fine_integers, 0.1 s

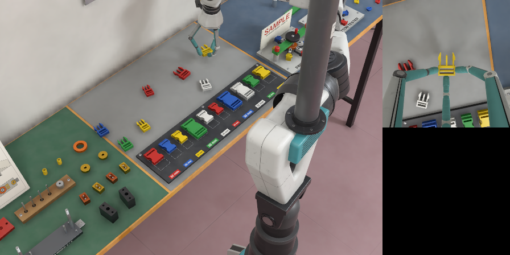R 566 -436 51, 7 -3 -100, -77 -63 -4, 28, tips 0 -27 199, 24 15 200, -5 3 200. Camera -310 765 1362, 41 -51 -76, -79 -61 -1
56645,-43570,5098,-28325,13414,-1203,2794,0,-2662,19949,2424,1494,19978,-523,295,19959

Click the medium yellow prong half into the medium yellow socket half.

49595,-44785,5143,-28620,12652,-1050,1288,0,-1907,19776,1588,478,19685,-512,284,19959
